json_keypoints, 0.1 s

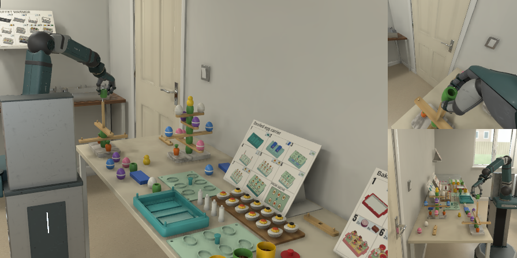R 476 -376 319, 40 12 -91, 27 -96 0, 29, tips 15 24 124, 22 67 126, 4 68 125. Base. Camera -1670 151 745, 87 -42 -27, -43 -90 3
{"arm": {"points": [428.3, -389.7, 427.8, 469.7, -352.4, 318.8, 482.8, -399.4, 318.6], "thumb": [15.3, 23.8, 124.2], "index": [21.6, 67.5, 125.7], "middle": [3.8, 67.8, 125.0]}, "base": [0.0, 0.0, 0.000]}

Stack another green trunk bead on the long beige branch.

{"arm": {"points": [435.7, -386.1, 427.4, 479.4, -355.8, 318.5, 489.0, -388.9, 318.6], "thumb": [16.3, 36.1, 121.4], "index": [20.9, 58.0, 123.4], "middle": [4.1, 64.6, 123.9]}, "base": [0.1, 0.0, 0.000]}
